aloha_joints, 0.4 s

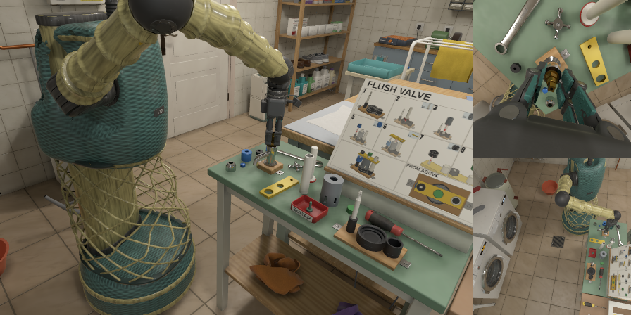R joints 125 18 59 112 117 63 61, 617 69 124, 0 0 -100, 29 -96 0, 30. Torso joints 515. Camera 880 -894 587, -33 81 -48, 92 40 3
[2.178, 0.313, 1.038, 1.947, 2.042, 1.106, 1.070, 0.27, 0.515]

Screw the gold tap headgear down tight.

[2.079, 0.361, 1.149, 1.945, 1.955, 1.208, 0.239, 0.27, 0.515]
